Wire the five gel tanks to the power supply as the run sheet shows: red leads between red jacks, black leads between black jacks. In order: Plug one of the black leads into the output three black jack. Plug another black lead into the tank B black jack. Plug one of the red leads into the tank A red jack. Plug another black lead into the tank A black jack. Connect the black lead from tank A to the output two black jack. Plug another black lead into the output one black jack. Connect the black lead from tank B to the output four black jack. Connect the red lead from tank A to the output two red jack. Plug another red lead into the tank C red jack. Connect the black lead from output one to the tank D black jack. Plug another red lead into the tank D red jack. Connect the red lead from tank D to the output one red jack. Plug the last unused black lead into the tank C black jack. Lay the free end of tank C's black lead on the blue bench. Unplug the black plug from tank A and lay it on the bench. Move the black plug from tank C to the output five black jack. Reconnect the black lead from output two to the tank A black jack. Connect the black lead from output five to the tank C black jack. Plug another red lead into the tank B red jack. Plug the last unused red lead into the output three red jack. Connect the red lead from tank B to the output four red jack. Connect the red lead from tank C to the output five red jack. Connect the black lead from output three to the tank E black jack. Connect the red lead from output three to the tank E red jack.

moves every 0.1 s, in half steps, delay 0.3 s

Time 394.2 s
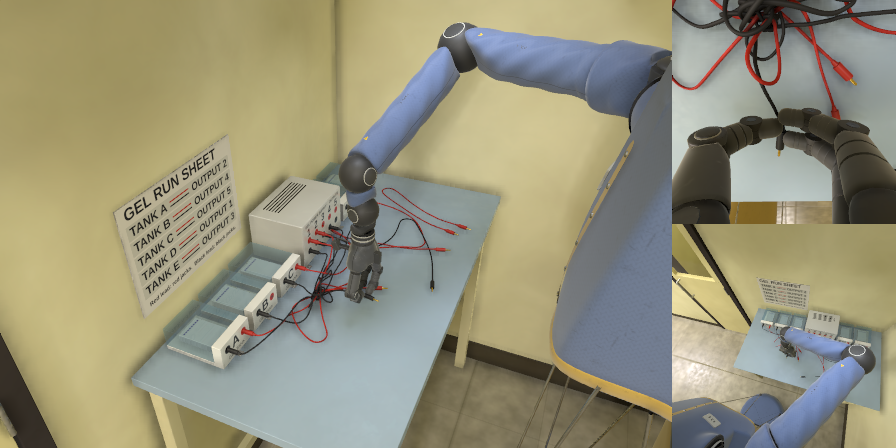C534 R510744528500600500544500590000t500487660i515502660m485510660e575601592

R492490541
R496494518t500509494i500495497
R499496504t500508495i500496498m500494497
hold
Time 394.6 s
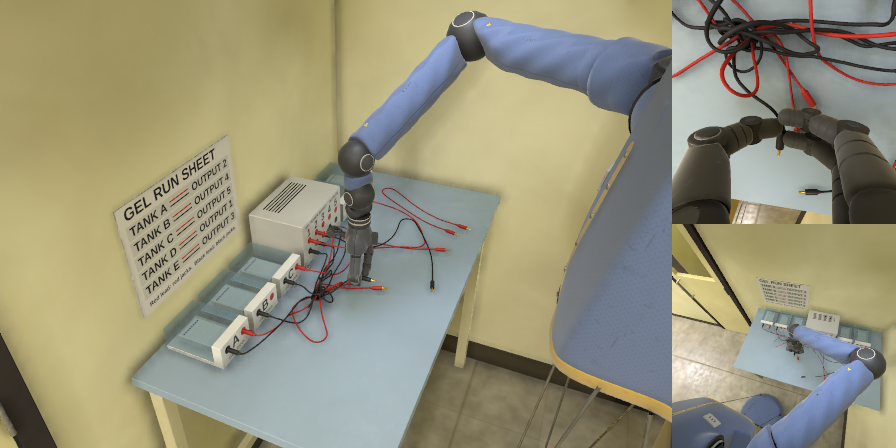C534 R508742542500600500525500597000t500487660i515502659m485510660e581595595

hold
R492488498502512500500
R486478499500526500500
R486478497500546500500
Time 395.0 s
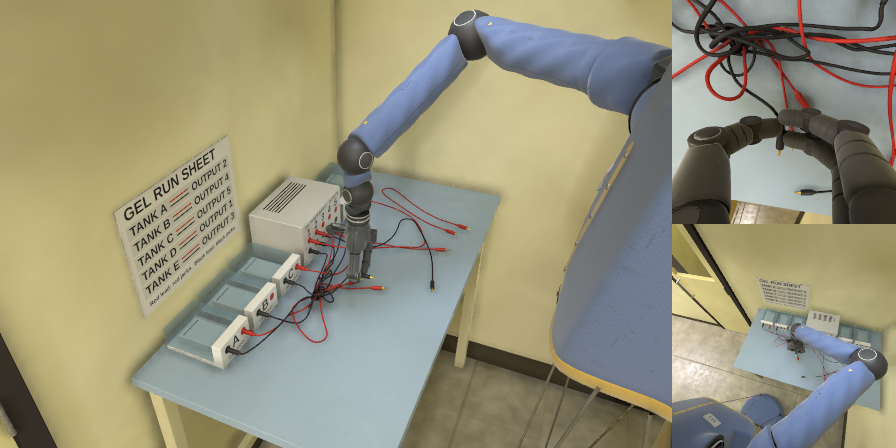C534 R508741544500600500525500597000t500487660i515502659m485510660e582595596

R491486496500562500500m500493497
R495490497500566498500t500509494i500495497e502514500
R496490499500566500500t500510494i500494497m500492496
R494490499502568500500
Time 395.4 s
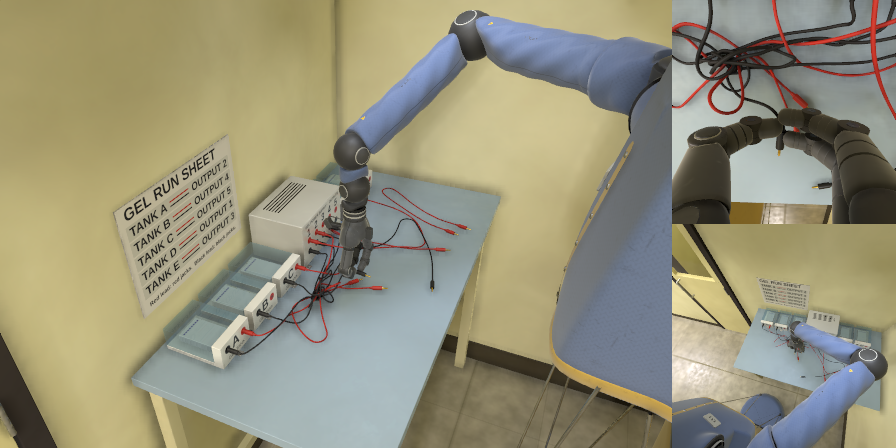C534 R505738544500600500550500587000t500487660i515502659m485510660e582595596

R496492499502568500500
R496492497500566500500
R496492497500566500500
R495492497500568500500e504514501
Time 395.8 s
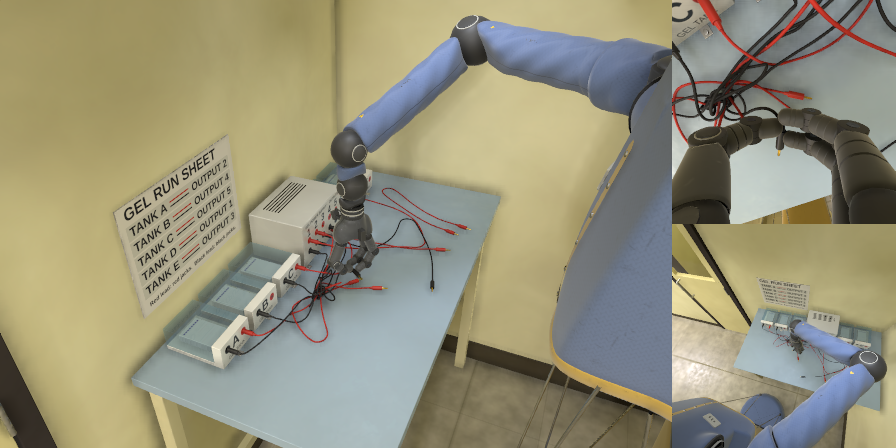C534 R504737544500600500587500550000t500487660i515502659m485510660e583598597

R496494497500568498500e504514501
R496492497500568500500
R498492498502568500500
R498492500502566500500
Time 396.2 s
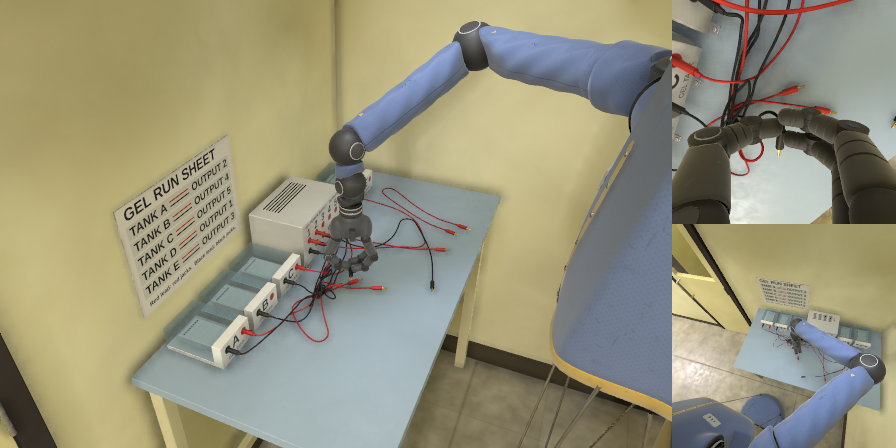C534 R503736545500600500600500500000t500487660i515502659m485510660e585602597

R496494499500566500500e504512501
R496492499500568500500
R496492499500568498500
R496494499500568500500
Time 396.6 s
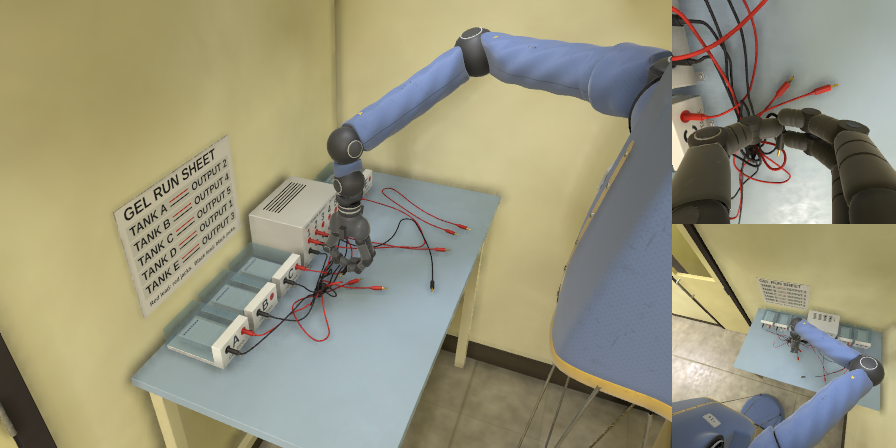C534 R502735545500600500587500450000t500487660i515502659m485510660e586606597

R498494500500568500500
R498492500500566500500e500512498
R496492499502566500500
R496494499502568500500e498496500
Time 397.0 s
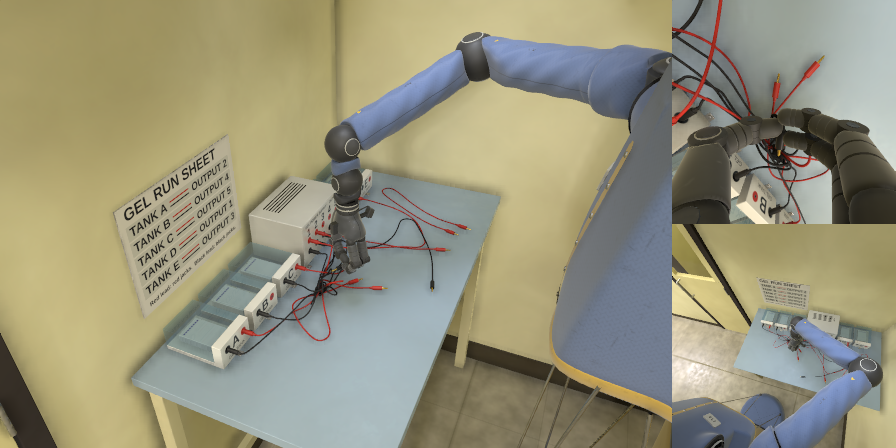C534 R501734545500600500549500413000t500487660i515502659m485510661e587609597

R498496500500568500500e492484498
R496494501500568500500
R496494501500568500500
R498494502500566500500e504510501
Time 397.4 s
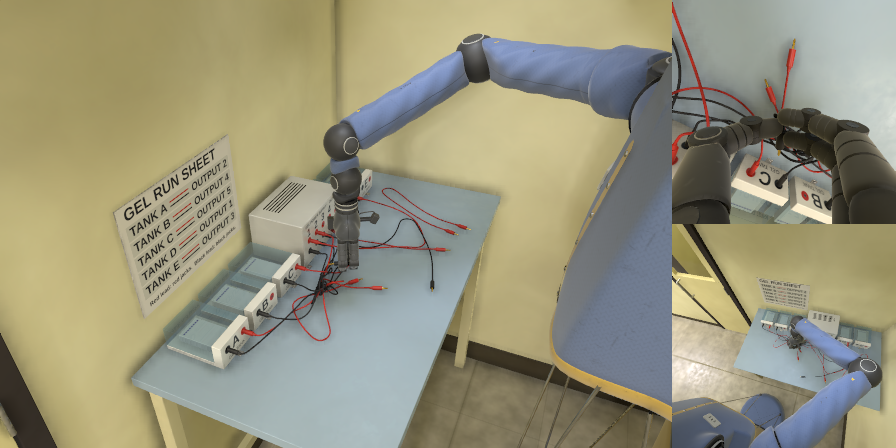C534 R500733545500600500499500400000t500487660i515502659m485510661e587610597

R498494502500566500500e492484498
R500496502500568498500e494488499
R498494502500568500500
R500498502500568500500e508516502
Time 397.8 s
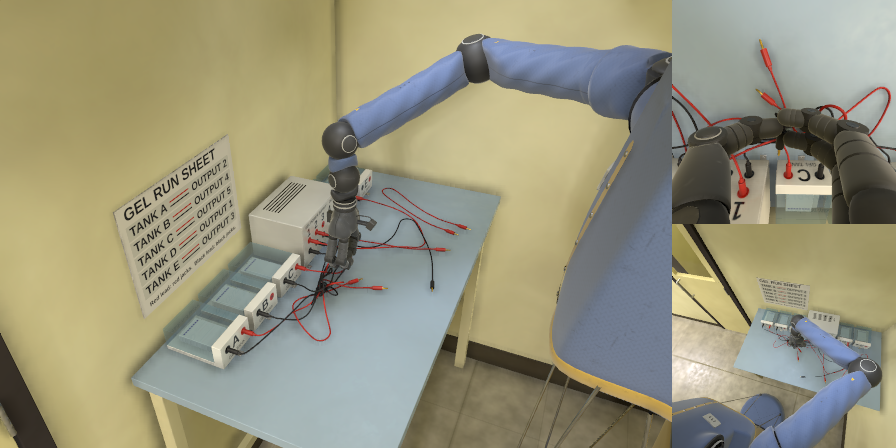C534 R499732546500600500449500414000t500487660i515502659m485510661e587610597

R499498506500566500500
R501498506500566500500e500500500
R501498504500568500500e498484502
R499496504500568500500
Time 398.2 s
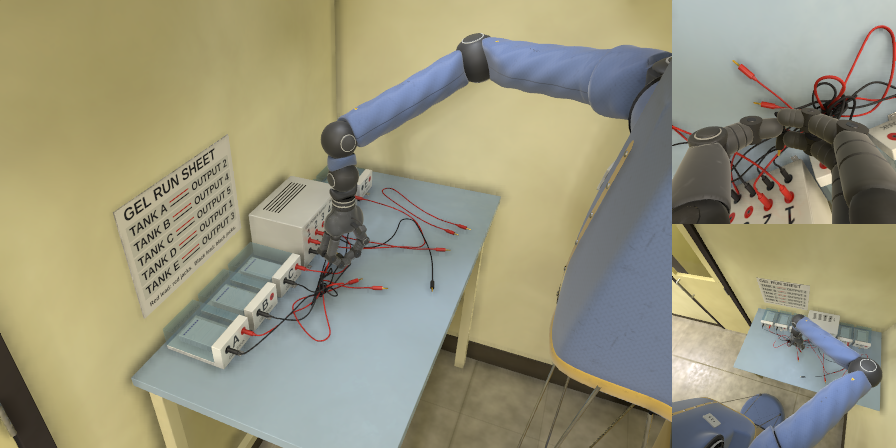C534 R498732547500600500413500451000t500487660i515501659m485510661e587609597

R499496504500566500500
R503500507500568500500e510516502
R503500507500568500500
R503500507500566500500
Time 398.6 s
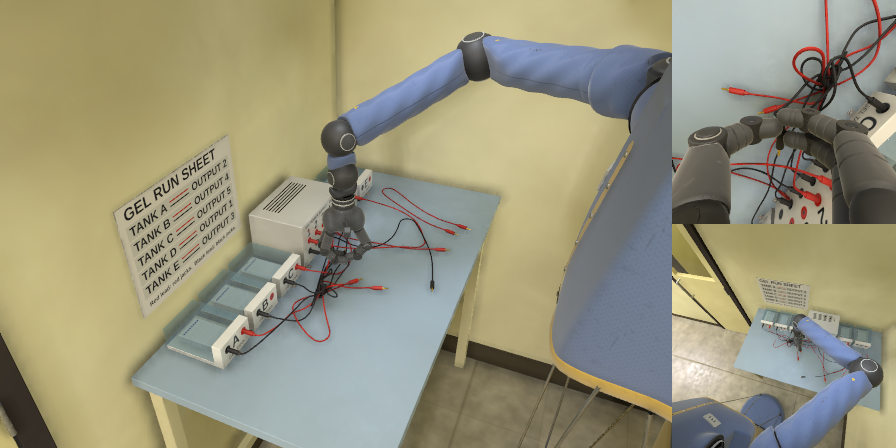C534 R498732549500600500400500502000t500487660i515501659m485510661e587609598

R502500511500558500500
R504502521502534500500
R505506527502512500500e509502504
R504504519t500509494i500496498
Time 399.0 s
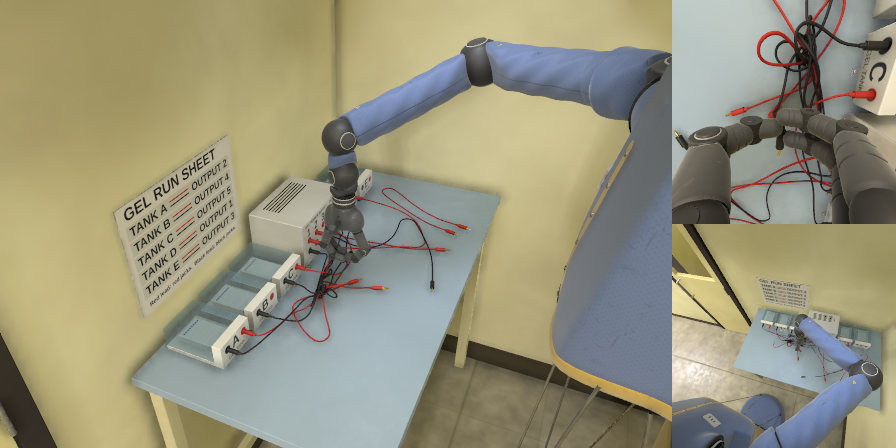C534 R499733552500600499414500551000t500487660i515501659m485510661e590612598

Rt500507496i500498500m500494498
Rt500506496i500499500m500495498
hold
hold
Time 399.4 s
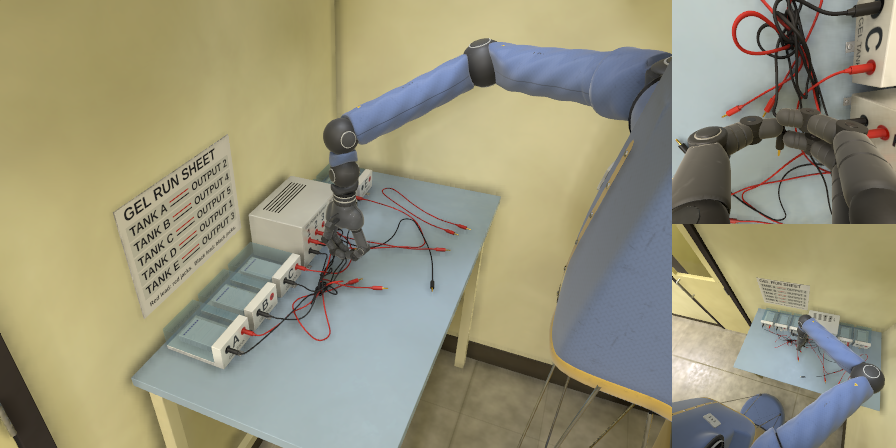C534 R499734556500600500420500560000t500487660i515501658m485510661e592613599

hold
R504496501
R505496505
R505496505
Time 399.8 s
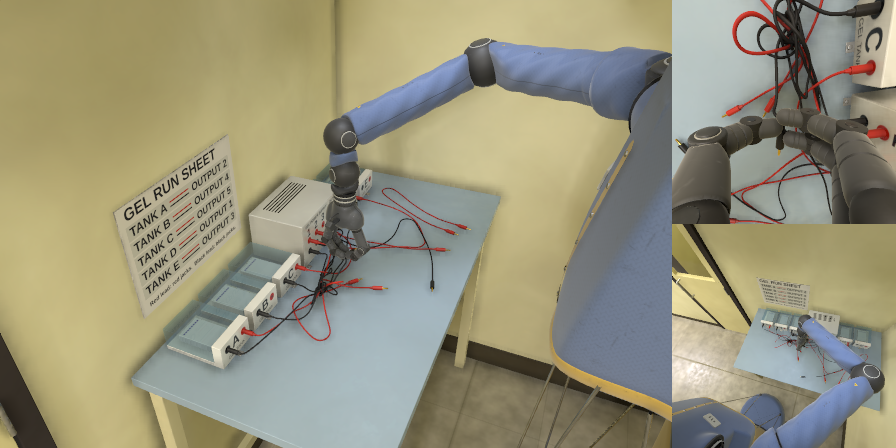C534 R499734556500600500420500559000t500487660i515501659m485510661e592613599

R505496505
R505498505
R507498506
R507496504
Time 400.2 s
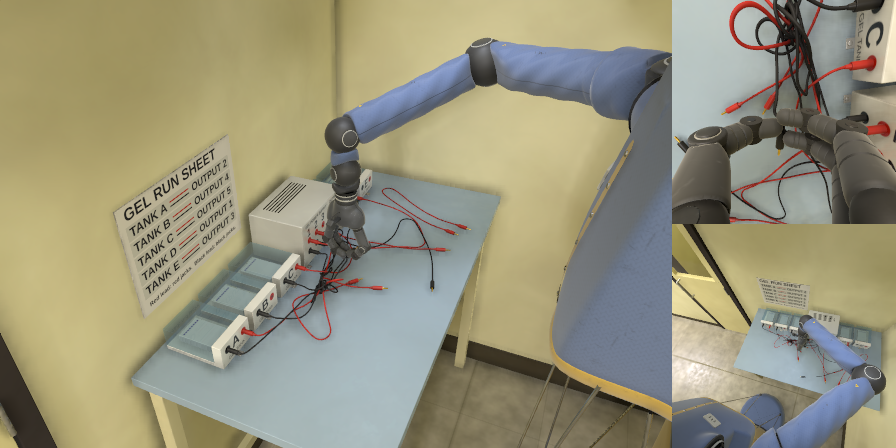C534 R500734558500600500420500559000t500487660i515501659m485510661e594613600

R507496504
R507496506
R505496507t500507496i500497499m500494497
R505496507t500508495i500497498
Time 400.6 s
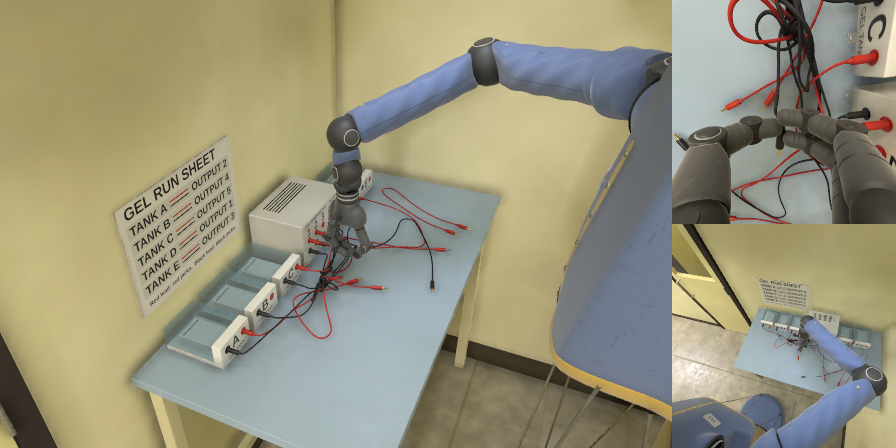C534 R501734559500600500420500559000t500487660i515501659m485510661e595613600

R507496506t500509494i500496497m500493496
R507496506i500495497m500492496
R507496506t500510493
R507496506t500511493m500491495
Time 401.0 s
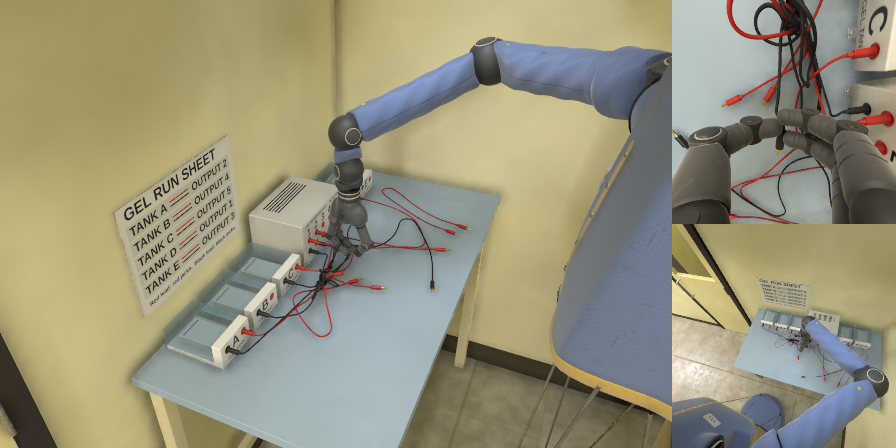C534 R502734561500600500420500559000t500487660i515501659m485510661e596613601

R507496506
R507496507
R509496508
R509496508
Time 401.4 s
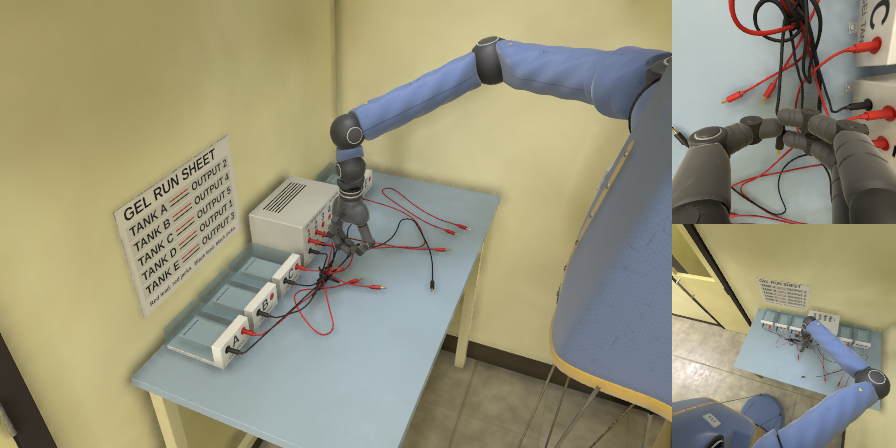C534 R503734562499600500420500559000t500487660i515501659m485510661e598613601

R509498508
R510498510
R510496510
R510496510
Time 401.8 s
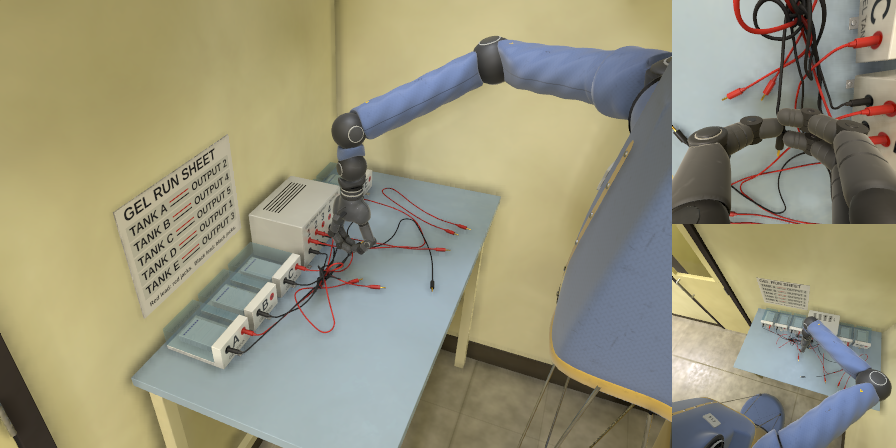C534 R504734563499600500420500559000t500487660i515501659m485510661e599613602

R500496498
hold
hold
R506498501
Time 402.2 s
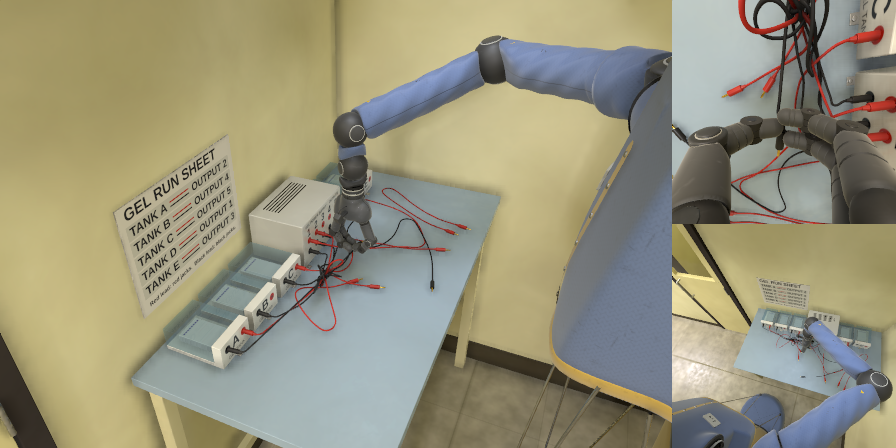C534 R505734565499600500420500560000t500487660i515502659m485510661e600612602

hold
hold
hold
hold
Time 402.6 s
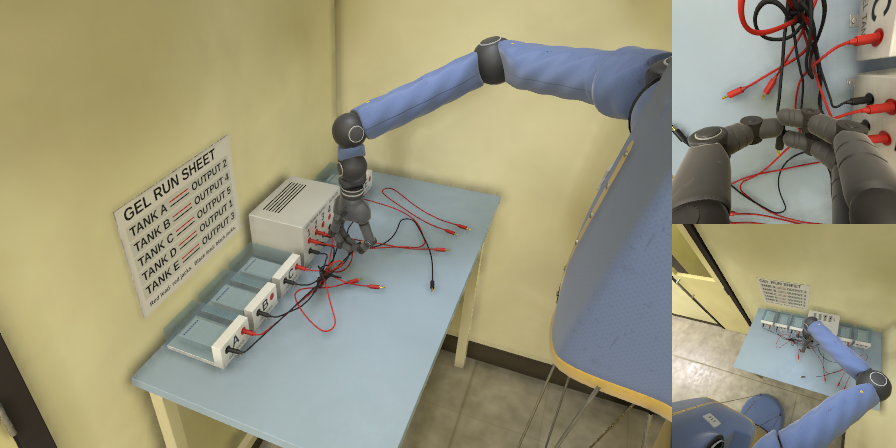C534 R504734564499600500420500560000t500487660i515501659m485510661e600613602

hold
R497494485
R488490467
R481488453500498500500
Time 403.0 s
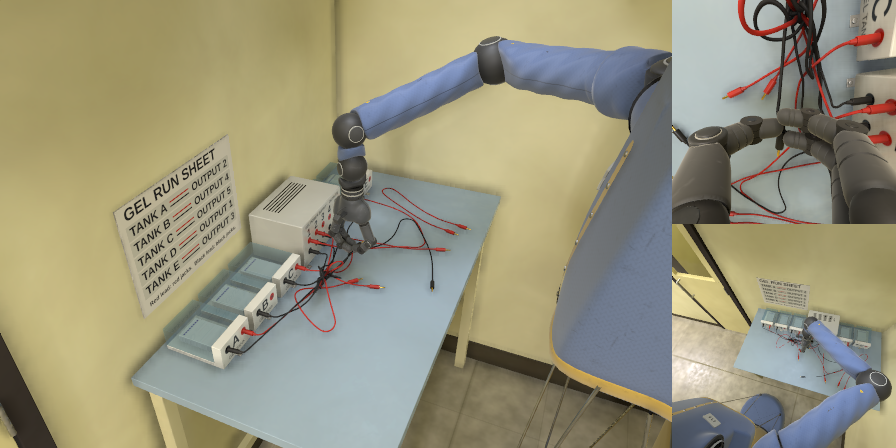C534 R504734564499600500420500559000t500487660i515501659m485510661e600613602

R478490447500490500500t500509494m500492496
R484492460500464498500t500507495i500498498m500494497e468494487
R492494478500440498500t500506496i500498499m500495498e479484494
R498496487500430500500m500494497e488484498
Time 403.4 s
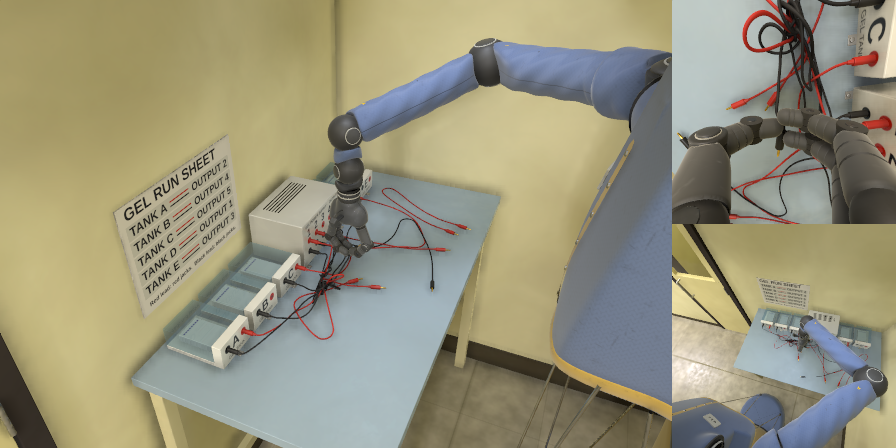C534 R501733557499600500419500558000t500487660i515501659m485510661e596613600

R500496490500426500500t500507495e492486498
R500496490498428500500t500508495i500496498m500493497e492484498
R500496490498428500500t500509494m500492496
R498496491500428500500t500510493i500495497
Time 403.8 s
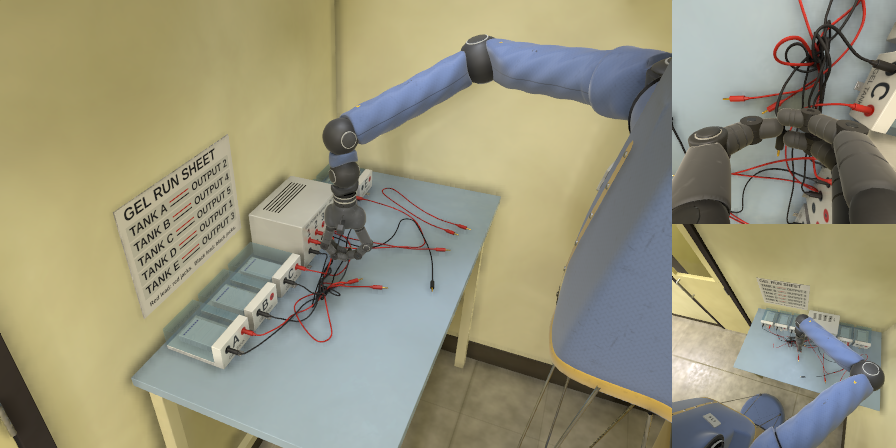C534 R499732552500600500401500516000t500487660i515501659m485510661e590611599

R498496491500428500500m500491495
R500496490500428500500e492482498
R502496490500428502500e492482498
R502496492500426500500e494484499
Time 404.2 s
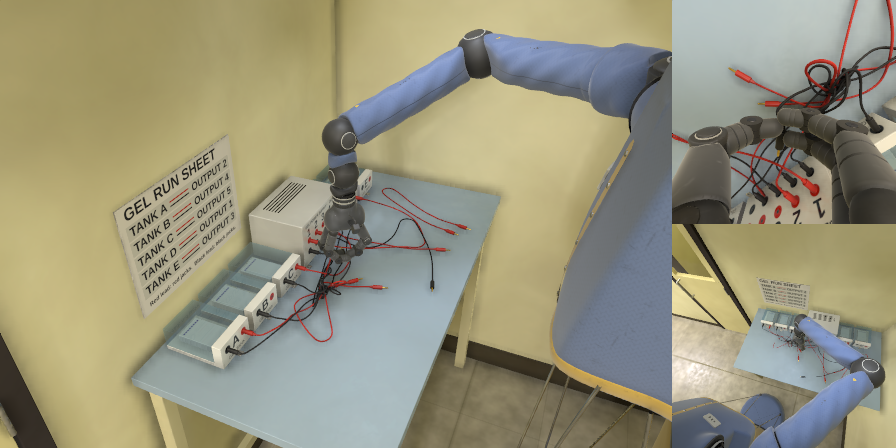C534 R499732551500600500408500461000t500487660i515501659m485510661e588607598

R504498493500426500500e489488496
R502498492500428500500e489486496
R502496492500428500500e489482496
R504498493500428500500e489482496
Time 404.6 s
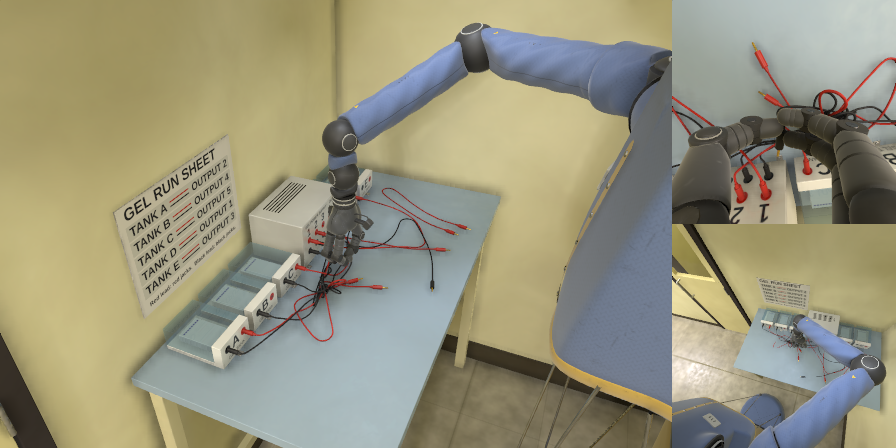C534 R499732549500600500443500418000t500487660i515501659m485510661e586603597

R504498493500428500500
R502498492500428502500
R504500493500426502500
R505500495500426500500e491484496
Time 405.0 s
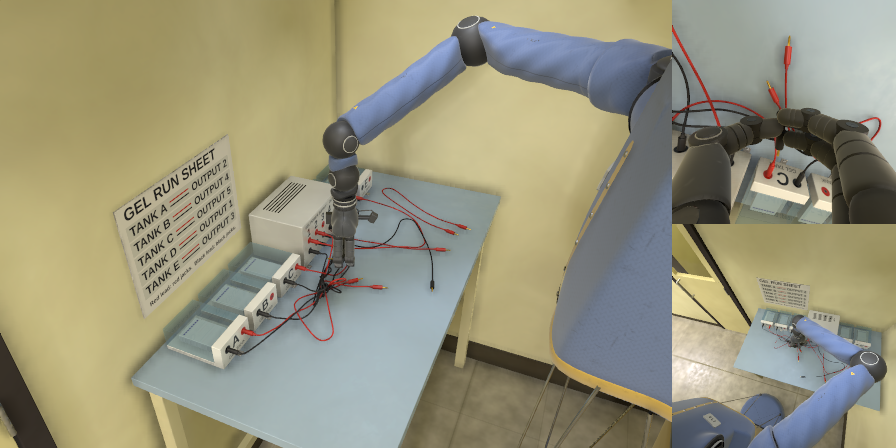C534 R499733548501600500496500400000t500487660i515501659m485510661e584599597

R503498495500428500500
R503498495500428500500e487480493
R504498493500428500500
R504502493502428500500
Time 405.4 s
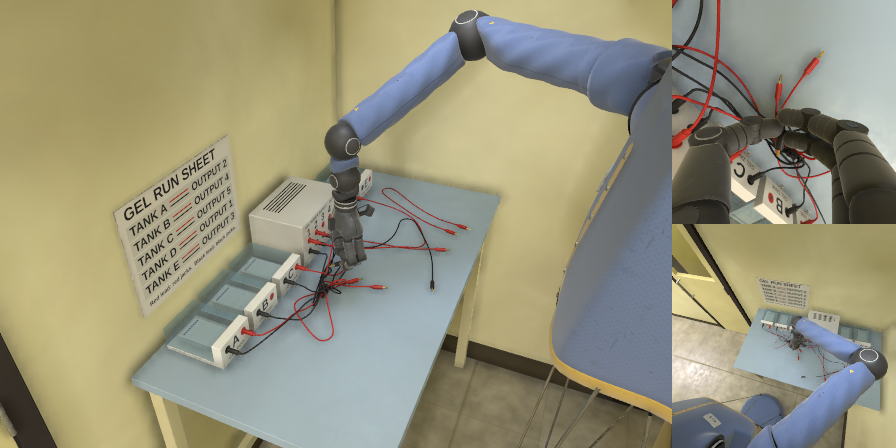C534 R500733548500600500551500414000t500487660i515501659m485510661e582595596

R506504493500428502500
R505498495500428502500e491478494
R507500495500428500500
R503500495500428500500e500508500
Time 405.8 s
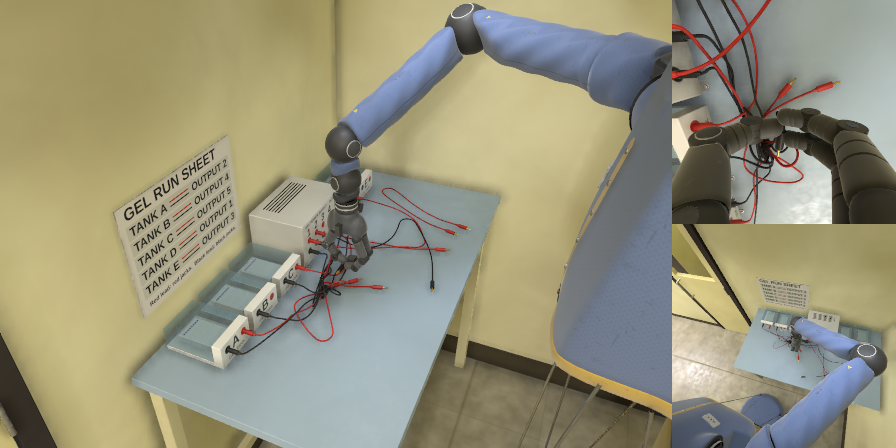C534 R500734546500600500589500455000t500487660i515501659m485510661e579591594

R503502495500428500500
R507502495500426500500
R503500495500426502500e505510503
R506504493500428502500e511524506
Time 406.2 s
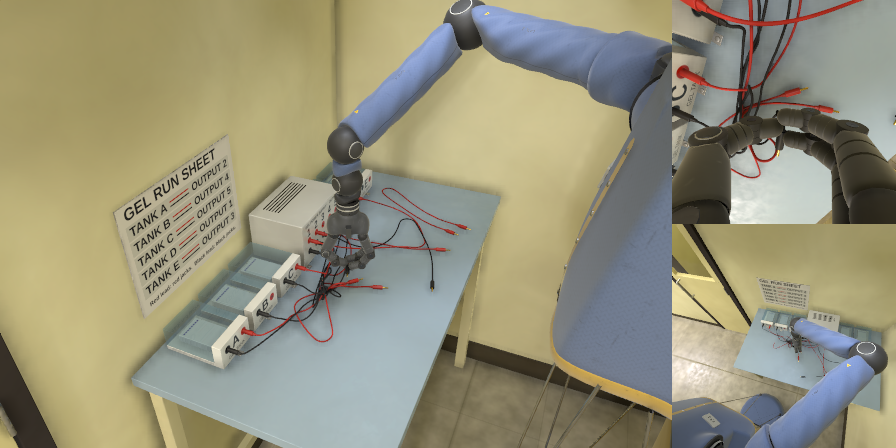C534 R502735546500600500600500509000t500487660i515502659m485510661e578588594

R507502495500428500500e500506500
R505502495500428500500e498502500
R507508493500432500500e507524506
R514514491500454500500
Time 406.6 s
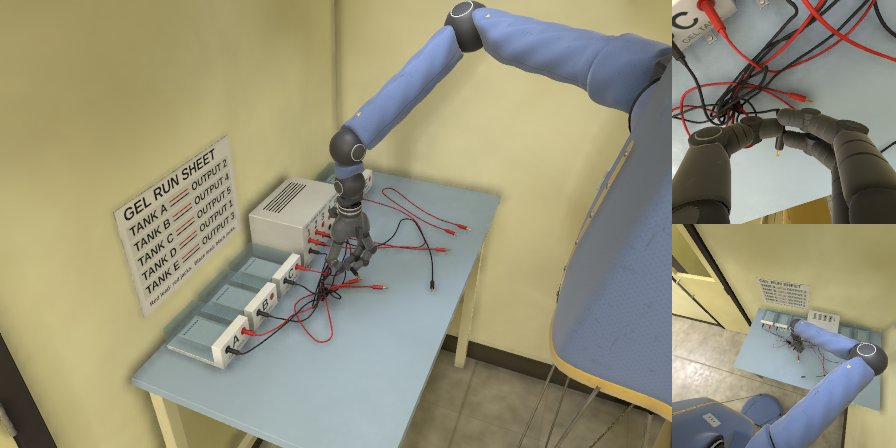C534 R502736545500600500579500561000t500487660i515502659m485510661e579589594

R522520484500478500500
R522526474502492500500t500509494m500492496
R521528466t500507495i500497498m500494497
R518526461500500500500t500506496i500498499m500495498
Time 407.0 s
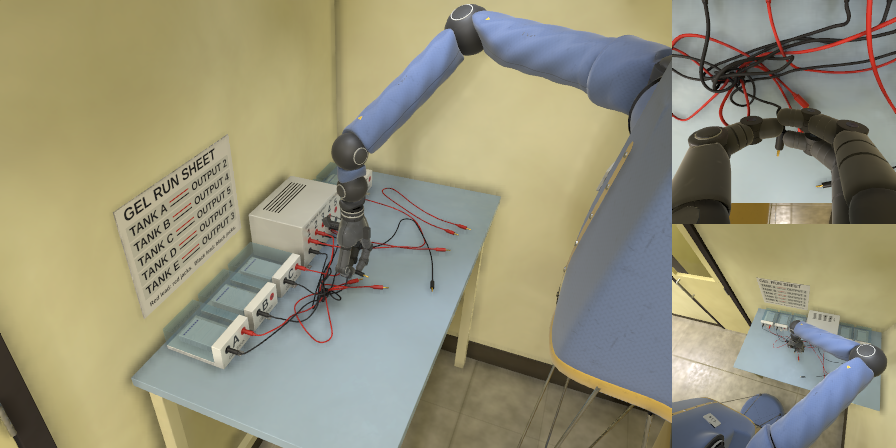C534 R505739544500600500547500588000t500487660i515502659m485510661e579591595

R515524458
R510520453
R504516452
R499518453
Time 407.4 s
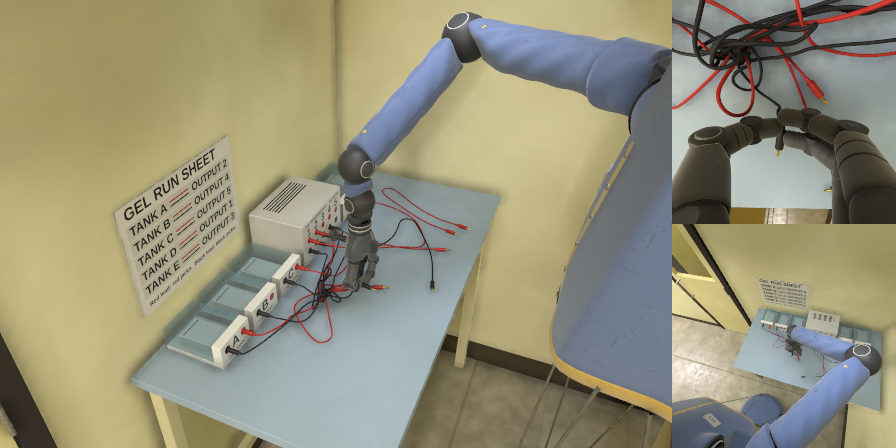C534 R509745537500600500545500589000t500487660i515502659m485510661e578595593

R499522457
R497524473
R498520489
R501512496
